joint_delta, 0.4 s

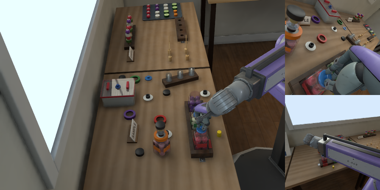R joints -21 94 28 -35 -103 101, 544 79 137, -1 3 -100, 7 -100 -3, 6, tips 15 34 122, 24 56 121, 7 54 123, -8 29 65, -17 31 57. Torso joints 684. Base. Camera 1009 879 1071, -22 -74 -64, -93 35 -9

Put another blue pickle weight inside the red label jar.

R500487500502510508494t501508497i499495499m499498499r500501500l500500502 B500500500
